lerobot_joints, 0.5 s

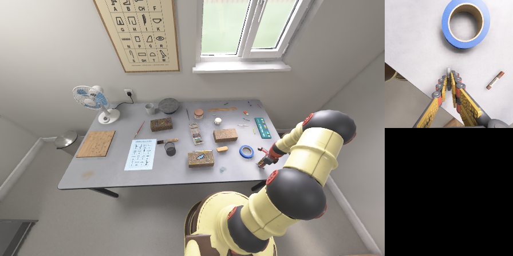R joints 45 25 43 92 0 20 89, 388 -359 34, 0 0 -100, 71 -70 0, 10. Torso joints 249. Base. Head -3 53. Camera 51 181 993, 60 -3 -80, -5 -100 0
{"j1.pos": 45.1, "j2.pos": 25.4, "j3.pos": 42.6, "j4.pos": 91.6, "j5.pos": 0.0, "j6.pos": 20.0, "j7.pos": 89.3, "grip.pos": 8, "t1.pos": 248.9, "forward.pos": 0.0, "left.pos": 0.0, "turn_left.pos": 0.0, "pan.pos": -2.9, "tilt.pos": 52.8}

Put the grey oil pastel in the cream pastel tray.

{"j1.pos": 31.2, "j2.pos": 20.9, "j3.pos": 40.4, "j4.pos": 93.8, "j5.pos": 0.6, "j6.pos": 24.7, "j7.pos": 94.2, "grip.pos": 5, "t1.pos": 248.9, "forward.pos": 0.1, "left.pos": -0.1, "turn_left.pos": 0.0, "pan.pos": -2.9, "tilt.pos": 52.8}
